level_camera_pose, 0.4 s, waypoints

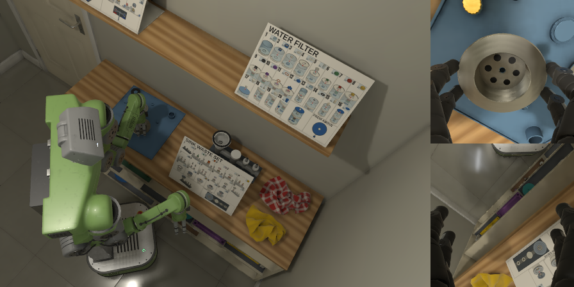R 4 1574 417, 1 100 0, -20 0 98, 126, tips 18 -74 147, 18 74 147, -18 74 147, -18 -74 147. L -243 1701 988, 0 100 0, -18 0 98, 104, tips 18 60 147, 18 -60 148, -18 -60 147, -18 60 148. Base. Camera 1775, 10 88 46, 99 -12 0
R501894354501600500480500598126t500500500i500500500m500500500r500500500 L439925497500600500482500598104t500500500i500500500m500500500r500500500 B500500500

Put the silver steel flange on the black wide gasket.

L470909494500600500485500599089t500495501i500507501m500508501r500492501
